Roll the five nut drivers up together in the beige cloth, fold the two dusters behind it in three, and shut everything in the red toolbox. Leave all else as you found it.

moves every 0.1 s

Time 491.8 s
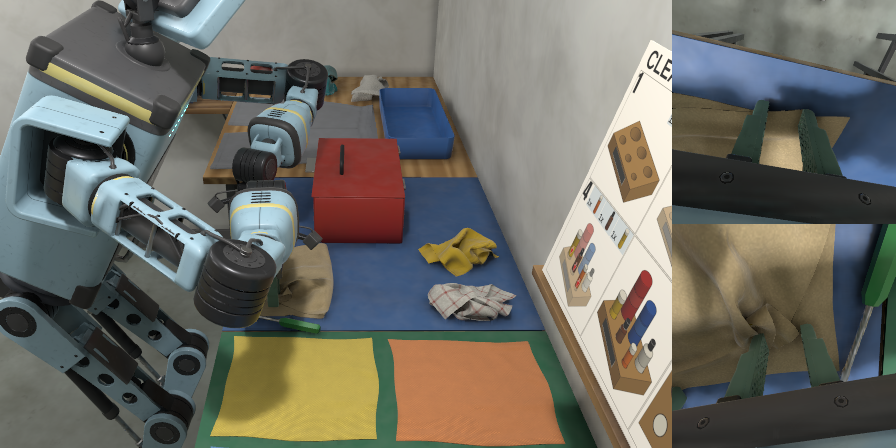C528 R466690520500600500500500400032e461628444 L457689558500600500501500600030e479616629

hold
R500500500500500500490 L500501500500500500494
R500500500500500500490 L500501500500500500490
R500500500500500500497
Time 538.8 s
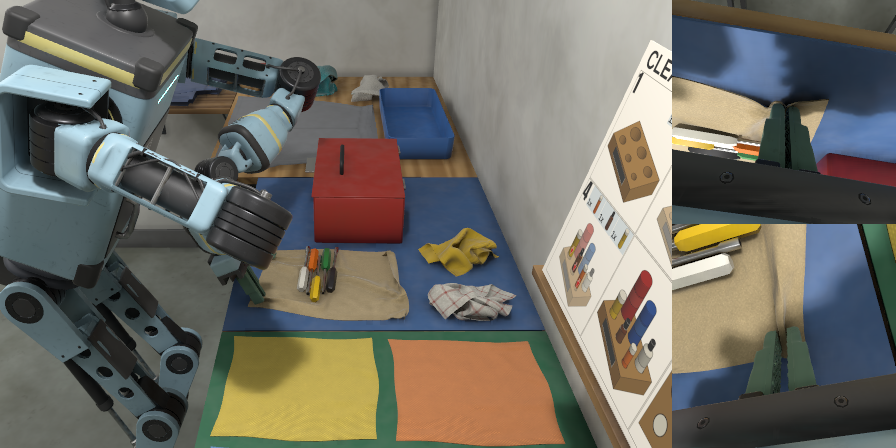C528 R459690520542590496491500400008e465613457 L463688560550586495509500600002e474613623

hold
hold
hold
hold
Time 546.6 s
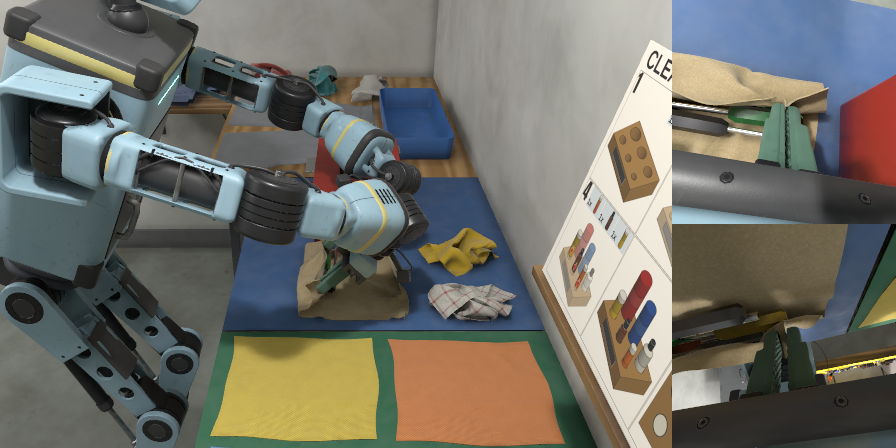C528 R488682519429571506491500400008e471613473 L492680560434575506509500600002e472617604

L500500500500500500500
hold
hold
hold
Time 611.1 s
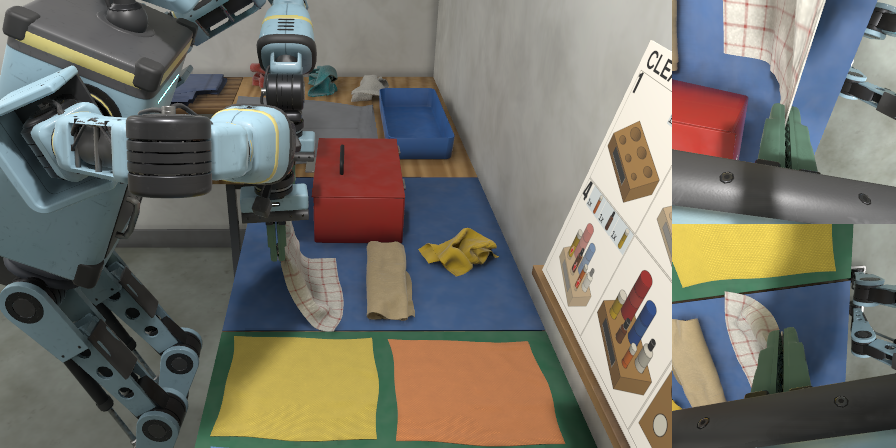C528 R469654502500600500400500492002e447575432 L471652563500600500400500501002e466552625

R481500499 L481500501
R483500499 L483499500
R485500499 L485499500
R487500499e497498498 L487500501
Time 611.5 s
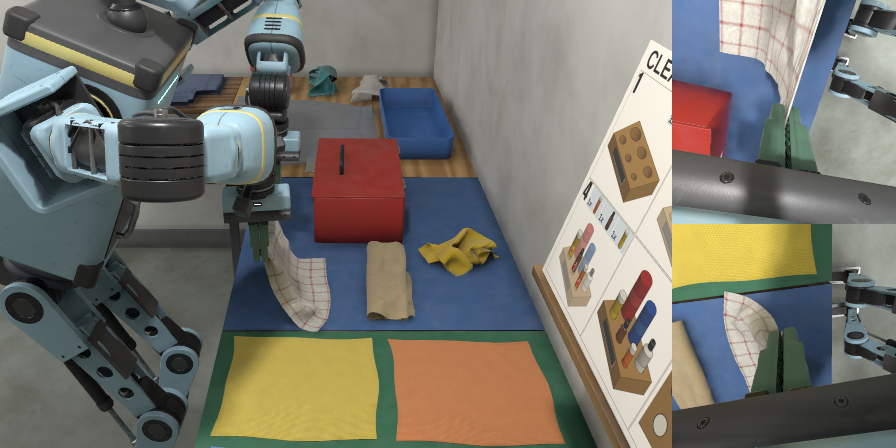C528 R462654501500600500400500492002e445575430 L464652563500600500400500501002e464550624

R490500499e498496500 L490500501
R494500500 L494500501
hold
hold
hold
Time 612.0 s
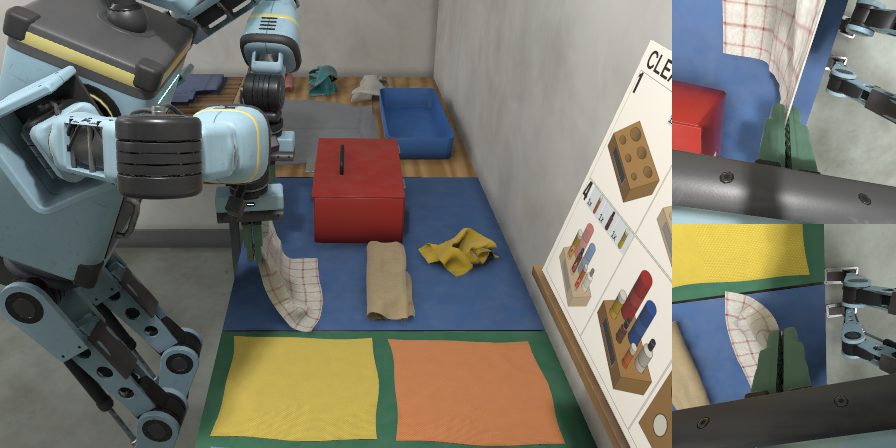C528 R460654502500600500400500492002e445574430 L462652563500600500400500501002e464549623

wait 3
R503503499 L503501501
R507505498 L507502501
R511507497 L511503501
R513509497 L513504501
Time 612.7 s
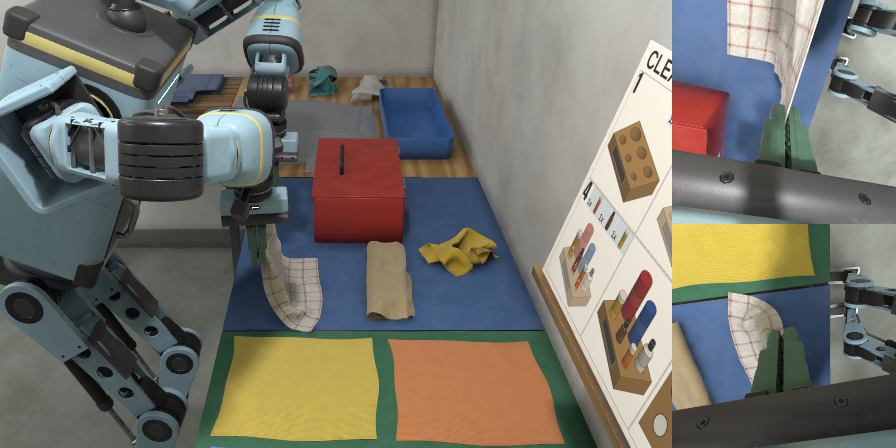C528 R463655501500600500400500492002e445575430 L465652563500600500400500501002e465550624

R513510498 L513506501
R514510498 L514507501
R514511499 L514509501
R515511499 L515510501
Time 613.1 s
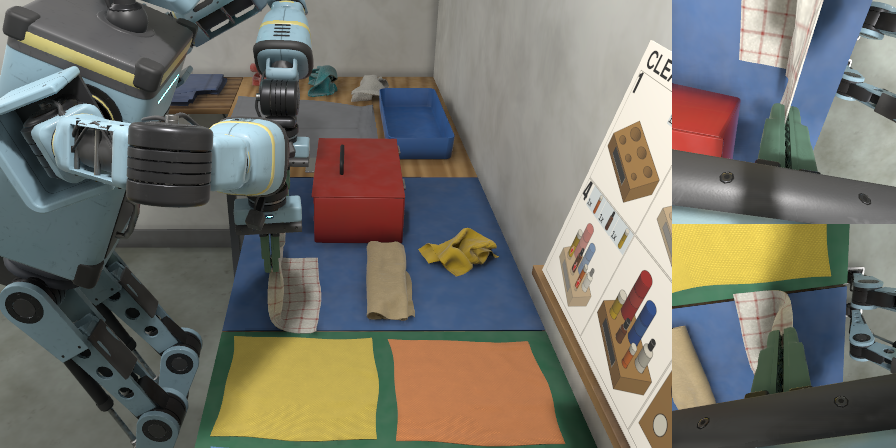C528 R468659501500600500400500492002e448577432 L470655563500600500400500501002e467554624

R515512499 L515511501
R514512499 L514512501
R513512499 L513512501
R513512499 L513512502
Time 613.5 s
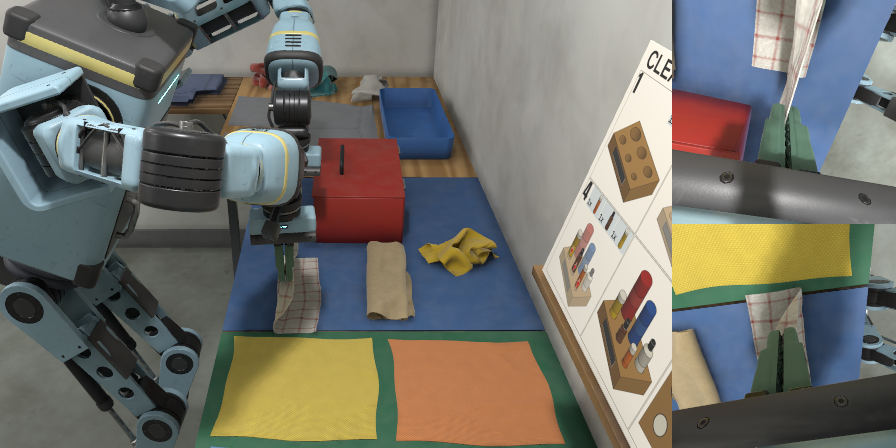C528 R474664500500600500400500492002e450580434 L476660563500600500400500501002e469559623

R514512499 L513512502e504509495
R513512499 L513513501
R513512499e507503507 L513512501
R514513499e507503507 L514512501
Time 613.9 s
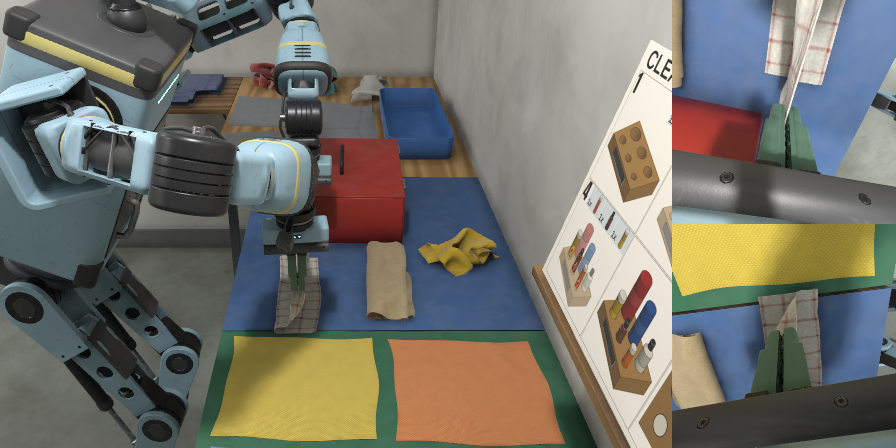C528 R480669500500600500400500492002e453582436 L481665563499600500400499501002e471563622

R514512499 L514512501
R512511499 L512511501e505514502
R511510499 L510511501e506517505
R510509499 L510509501e505515505
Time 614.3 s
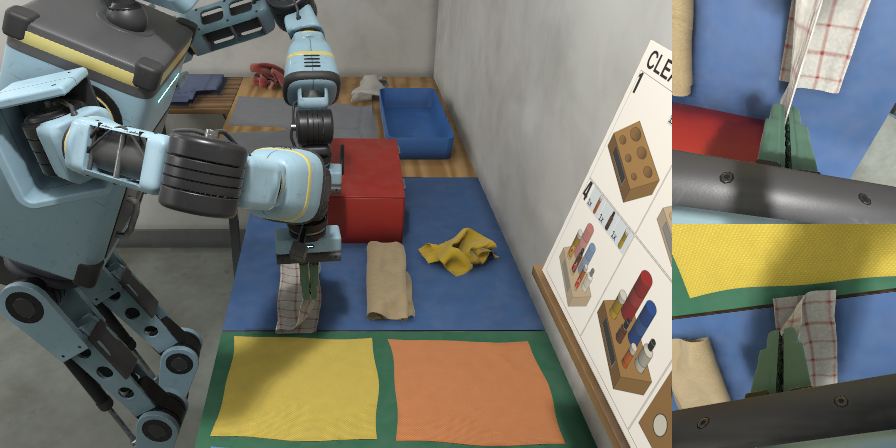C528 R485674500500600500400500492002e455584438 L486670563499600500400499501002e473569622

R509508500e502505500 L509507501e503512503
R507506499500500500500e503501504 L507505501
R505503499 L505503501
L501504501500500500500
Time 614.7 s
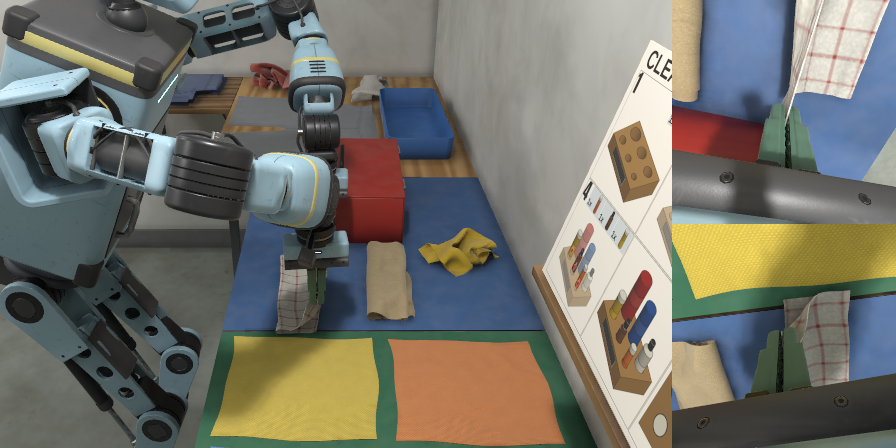C528 R487676500500600500400500492002e457585440 L489672563500600500400500501002e474572623

L501500501
hold
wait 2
R502502498 L502502499
R504504496 L504504498
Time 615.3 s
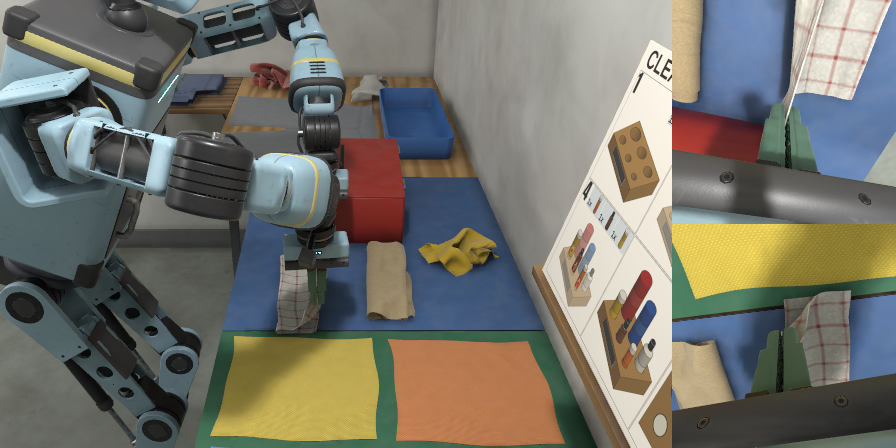C528 R488677500500600500400500492002e457586440 L490673563500600500400500501002e474573623

R506505494 L505505496
R507505493 L506506496
R507506493 L506507496
R507508493 L507508496
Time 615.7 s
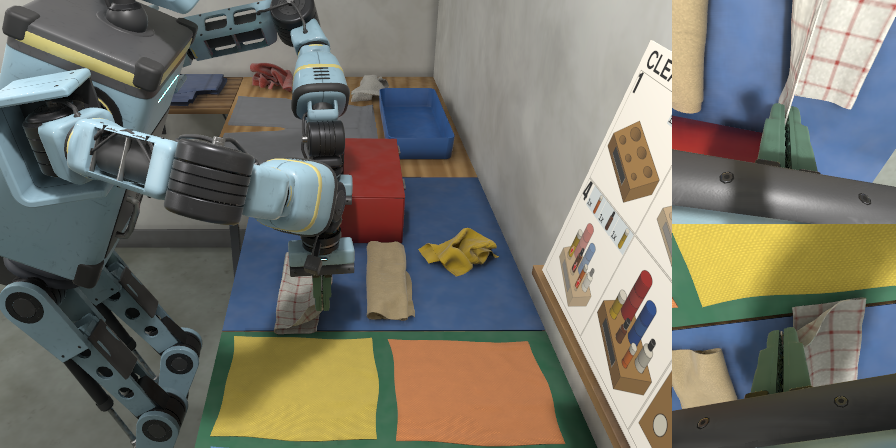C528 R490679498500600500400500492002e456587439 L492675561500600500400500501002e475576621

R507508494 L507508497
R507508496 L507508498
R506508498 L506508500
R505508499 L505507501
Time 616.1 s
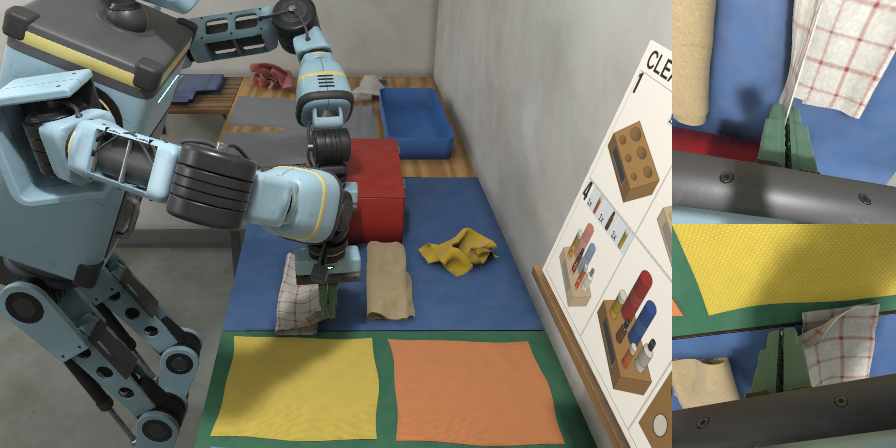C528 R493682496500600500400500492002e457589440 L494678559500600500400500501002e476579619

R504507499 L504506501
R503505499 L504505501
R502503498 L503504501
hold
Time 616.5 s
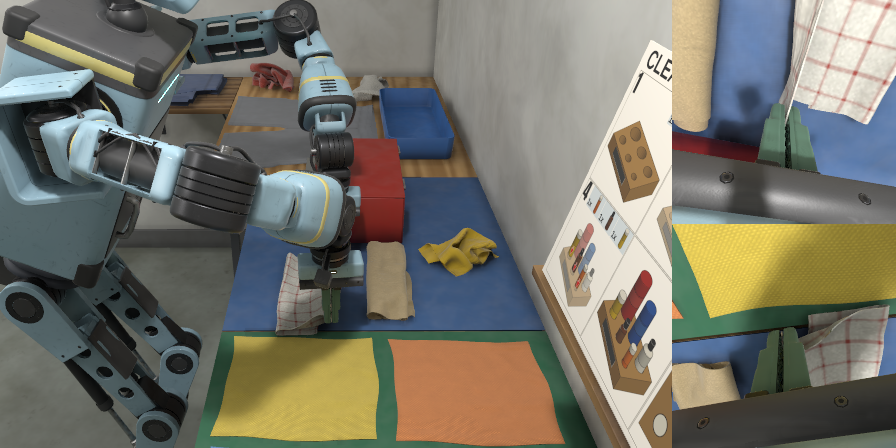C528 R494684496500600500400500492002e458590441 L496681559500600500400500501002e476581618

R501501499
hold
R501500499
hold
R499498499500502500500 L499498501500500499500
R496496499500505500500 L496495502500500497500
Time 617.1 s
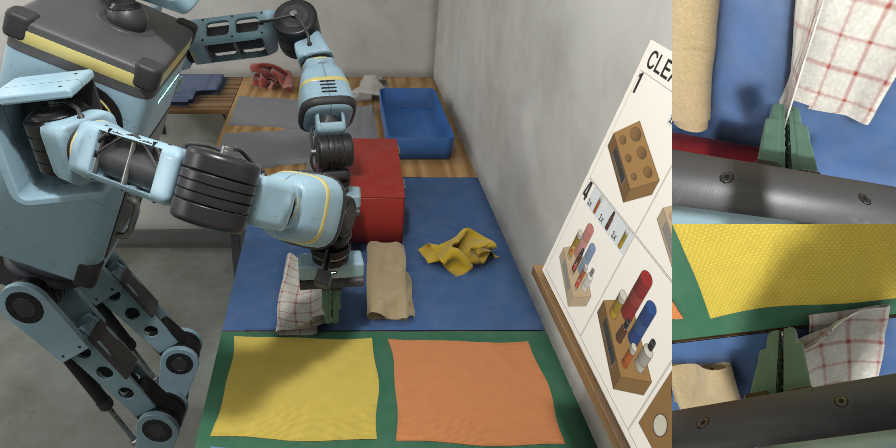C528 R494684496500600500400500493002e458590440 L496680559500600499400500501002e476581618

R493493498499507500500 L494493502501500495500e499493504
R491491498499509500500 L493491501501500494500e499494504
R490491498500512500500 L492491501500500493500
R489491499500514500500 L492490502500500491500e497486502
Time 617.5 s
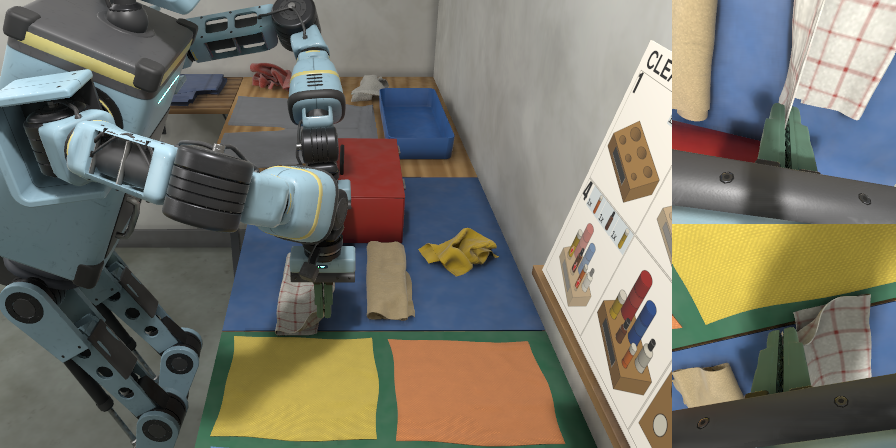C528 R490681496500600500400500504002e456588438 L493677559507600500400507501002e475577620

R487493499499515500500 L490493502500500490500e498491504
R486495499499517500500 L489494501500500489500e499495502
R486498498500518500500e495497495 L488498502501500489500e499493494
R486498499500518500500 L489499502501500488500
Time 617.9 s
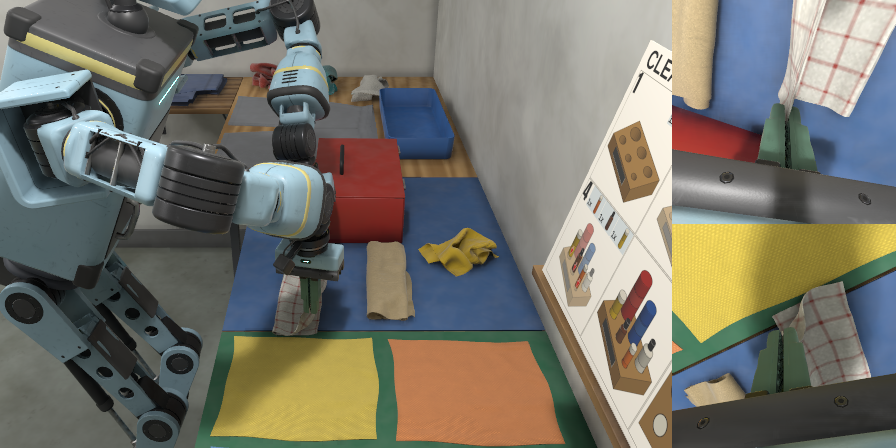C528 R484678496500600500404500530002e453587436 L488675559524597499403524501002e474574619

R486500499500518500500 L490500502501500487500
R485503499499518500500 L489503502501500487500
R486504499499517500500 L489504502501499487500
R487506499500517500500 L490506502500499487500
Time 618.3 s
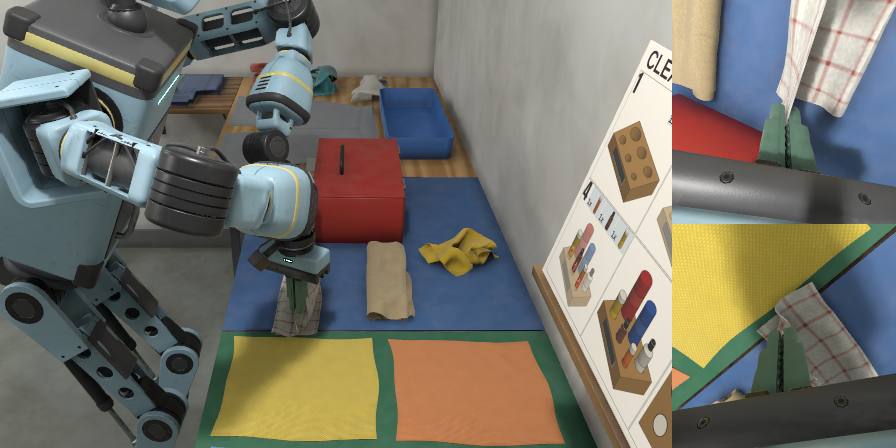C528 R478679497500600500415500552002e452588434 L483675559542591500409542501002e474573614

R487507499500517500500 L490507502500500487500
R487507500499516500500 L490507502501500487500
R488508500499515500500e500504500 L490508502501499487500
R489509499500515500500e499504499 L491509502500500487500
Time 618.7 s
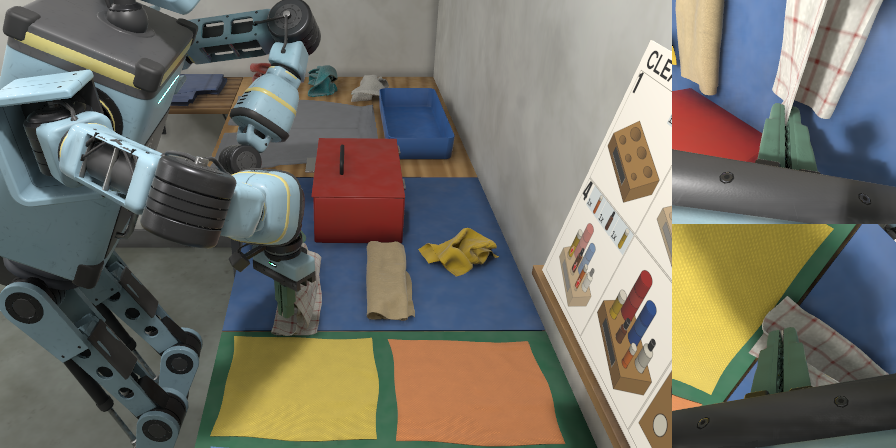C528 R473682497500600500429500570002e451590433 L479678559558582499418558501002e475579606

R489510499500514500500 L492509501500500488500e502528488
R490510499499512500500 L492510501501500489500e502531490
R492508499499510500500 L494509502501499490500e500526489
R493508499500509500500 L494508502500499491500e499523490
